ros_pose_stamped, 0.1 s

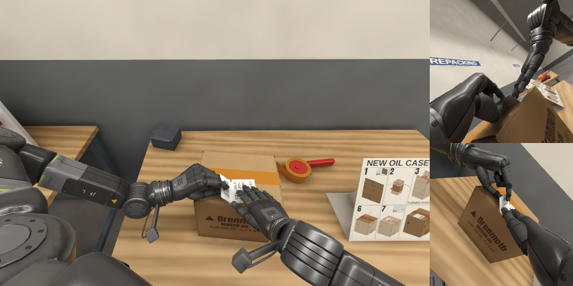R 303 56 973, 7 6 -100, 73 68 9, 30, tips 55 104 74, 27 142 97, 4 155 100, -17 145 98, -39 121 88. L 344 168 1021, 59 -64 -50, -34 37 -87, 0, tips 15 -39 121, 17 -56 125, 6 -45 63, -10 -43 56, -22 -41 51. Base. Head 29 43. Camera 63 41 1484, 64 35 -69, 48 -88 0
right_pose: {position: {x: 0.3027, y: 0.0563, z: 0.9732}, orientation: {x: 0.401, y: 0.915, z: 0.041, w: 0.019}}
right_gripper: {position: 0.0297}
right_thumb: {thumb_x: 0.0552, thumb_y: 0.1041, thumb_z: 0.0742}
right_index: {index_x: 0.0273, index_y: 0.1424, index_z: 0.0971}
right_middle: {middle_x: 0.0045, middle_y: 0.1551, middle_z: 0.0999}
right_ring: {ring_x: -0.0172, ring_y: 0.1448, ring_z: 0.0981}
right_little: {little_x: -0.0393, little_y: 0.1205, little_z: 0.0883}
left_pose: {position: {x: 0.3441, y: 0.1679, z: 1.0209}, orientation: {x: -0.314, y: 0.807, z: -0.467, w: 0.183}}
left_gripper: {position: 0.0000}
left_thumb: {thumb_x: 0.0151, thumb_y: -0.0387, thumb_z: 0.1207}
left_index: {index_x: 0.0168, index_y: -0.0556, index_z: 0.1252}
left_middle: {middle_x: 0.0065, middle_y: -0.0447, middle_z: 0.0626}
left_ring: {ring_x: -0.0099, ring_y: -0.0430, ring_z: 0.0557}
left_little: {little_x: -0.0217, little_y: -0.0413, little_z: 0.0508}
base: {forward: 0.0000, left: 0.0000, turn_left: 0.000}
head: {pan: 0.498, tilt: 0.759}

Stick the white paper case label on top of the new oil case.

right_pose: {position: {x: 0.2996, y: 0.0553, z: 0.9672}, orientation: {x: 0.396, y: 0.918, z: 0.022, w: 0.009}}
right_gripper: {position: 0.0144}
right_thumb: {thumb_x: 0.0553, thumb_y: 0.1041, thumb_z: 0.0742}
right_index: {index_x: 0.0279, index_y: 0.1418, index_z: 0.0984}
right_middle: {middle_x: 0.0075, middle_y: 0.1431, middle_z: 0.1119}
right_ring: {ring_x: -0.0170, ring_y: 0.1434, ring_z: 0.1000}
right_little: {little_x: -0.0396, little_y: 0.1224, little_z: 0.0860}
left_pose: {position: {x: 0.3435, y: 0.1687, z: 1.0216}, orientation: {x: -0.314, y: 0.806, z: -0.467, w: 0.182}}
left_thumb: {thumb_x: 0.0155, thumb_y: -0.0388, thumb_z: 0.1198}
left_index: {index_x: 0.0158, index_y: -0.0609, index_z: 0.1256}
left_middle: {middle_x: 0.0065, middle_y: -0.0448, middle_z: 0.0624}
left_ring: {ring_x: -0.0100, ring_y: -0.0432, ring_z: 0.0553}
left_little: {little_x: -0.0212, little_y: -0.0410, little_z: 0.0510}
base: {forward: 0.0000, left: -0.0002, turn_left: 0.000}
head: {pan: 0.496, tilt: 0.759}
